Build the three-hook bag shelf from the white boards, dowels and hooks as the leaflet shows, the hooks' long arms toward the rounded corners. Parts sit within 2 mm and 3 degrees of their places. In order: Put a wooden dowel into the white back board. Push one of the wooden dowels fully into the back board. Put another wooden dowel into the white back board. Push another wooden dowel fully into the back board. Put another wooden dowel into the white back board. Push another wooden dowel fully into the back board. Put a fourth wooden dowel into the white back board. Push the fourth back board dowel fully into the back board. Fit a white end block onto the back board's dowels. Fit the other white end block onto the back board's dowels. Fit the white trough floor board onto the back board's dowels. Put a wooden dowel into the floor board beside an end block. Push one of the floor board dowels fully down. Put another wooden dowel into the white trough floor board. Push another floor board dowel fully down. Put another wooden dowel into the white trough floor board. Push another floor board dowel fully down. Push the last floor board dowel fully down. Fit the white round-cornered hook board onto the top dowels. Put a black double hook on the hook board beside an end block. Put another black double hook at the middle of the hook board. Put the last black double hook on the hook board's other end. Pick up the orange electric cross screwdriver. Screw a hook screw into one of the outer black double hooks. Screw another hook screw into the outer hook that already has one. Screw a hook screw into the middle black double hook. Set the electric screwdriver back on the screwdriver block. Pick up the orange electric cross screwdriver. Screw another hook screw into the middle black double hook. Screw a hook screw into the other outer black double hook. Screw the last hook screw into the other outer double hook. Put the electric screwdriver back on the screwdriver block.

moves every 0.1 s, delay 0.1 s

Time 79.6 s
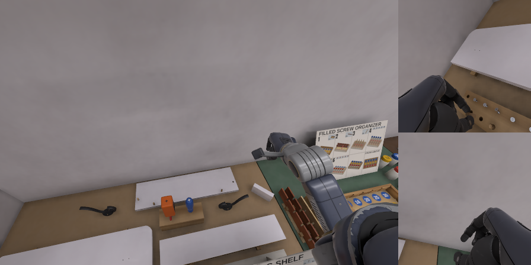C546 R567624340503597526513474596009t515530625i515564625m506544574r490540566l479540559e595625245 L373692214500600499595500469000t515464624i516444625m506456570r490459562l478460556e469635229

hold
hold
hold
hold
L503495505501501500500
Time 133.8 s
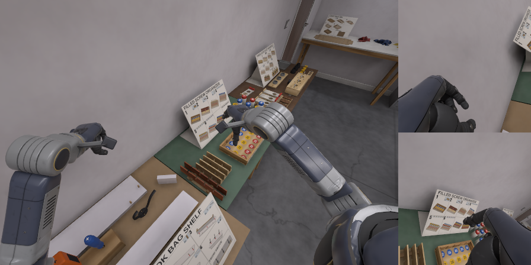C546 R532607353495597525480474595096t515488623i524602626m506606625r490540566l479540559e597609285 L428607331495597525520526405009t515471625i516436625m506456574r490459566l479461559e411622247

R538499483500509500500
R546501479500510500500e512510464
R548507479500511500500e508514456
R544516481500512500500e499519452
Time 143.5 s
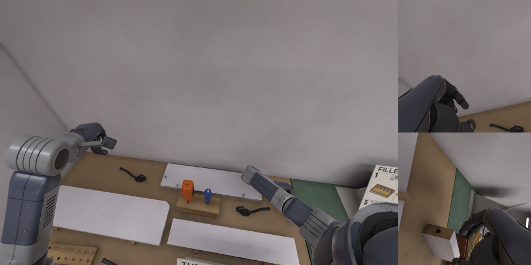C546 R602696322544564437582500557039t515520624i523574626m506574625r490540566l478539559e585625274 L427607331495597525520526405009t515471625i516436625m506456574r490459566l479461559e411622247

R500520500
R500515499
R500508499
R500503499
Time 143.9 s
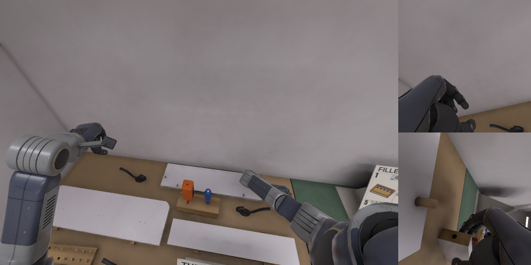C546 R602703322544564437583500556039t515520624i523574626m506574625r490540566l478539559e580625278 L427607331495597525520526405009t515471625i516436625m506456574r490459566l479461559e411622247

hold
hold
Rt500504500i500495499m500496500
Rt500505500i500494499
Ri500494500m500496500
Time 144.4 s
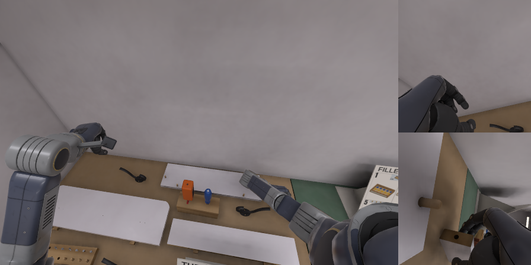C546 R602704322544564437582500557036t515521624i524571625m506572625r490540566l478539559e579625279 L427607331495597525520526405009t515471625i516436625m506456574r490459566l479461559e411622247

Rt500504500i500496500m500496500
Rt500503500i500496500m500496500
Rt500503500i500495500m500496500
Rt500504500m500496500
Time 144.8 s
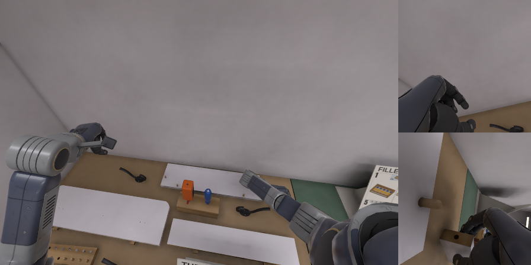C546 R602704322544564437582500557025t515526624i524566625m506567625r490540566l478539559e579625279 L427607331495597525520526405009t515471625i516436625m506456574r490459566l479461559e411622247

Ri500496500m500496500
Rt500504500i500495500m500496500
Rt500499500i500499500m500495500
Rm500495500
Rt500507499i499496499m500498499
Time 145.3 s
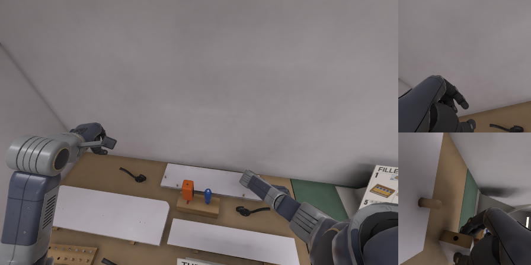C546 R602704322544564437582500557019t515528625i524562626m506562625r490540566l478539559e579625279 L427607331495597525520526405009t515471625i516436625m506456574r490459566l479461559e411622247

Rt502524493i498488496m500493496r500500498l501500498
Rt504536485i497482493m500487493r500500497
Rt505538482i497480492m499483491l501501497
Ri497479491m499482491r500500497
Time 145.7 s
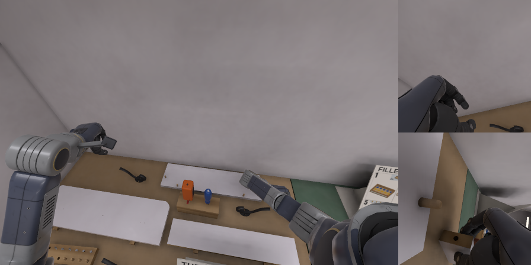C546 R602704322544564437582500557015t515531624i523561625m506561625r490540565l479539558e579625279 L427607331495597525520526405009t515471625i516436625m506456574r490459566l479461559e411622247

Rr500500497l500500498
Rl500500498
Rr500500497l500500498
hold
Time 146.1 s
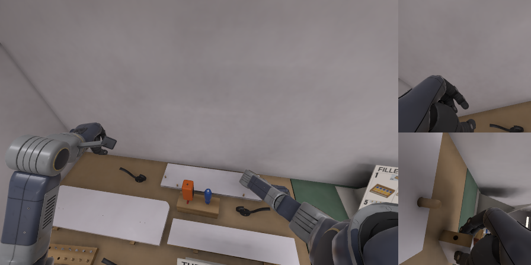C546 R602704322544564437583499556015t515531624i525560625m509561625r490540561l479540555e579625279 L427607331495597525520526405009t515471625i516436625m506456574r490459566l479461559e411622247

Rr500500497l500501498
hold
hold
Rr499501498l500501498
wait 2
R500489499t506536482r500502499
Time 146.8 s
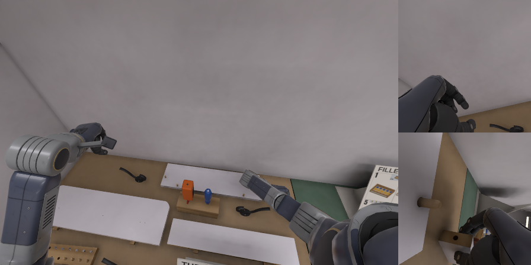C546 R602704322544564437583499556015t515531624i525560625m509561625r490541557l478542551e579625279 L427607331495597525520526405009t515471625i516436625m506456574r490459566l479461559e411622247

R499478500500500501500
R494474502502498504500e516497489
R488475506503495507500
R483478509504493511500
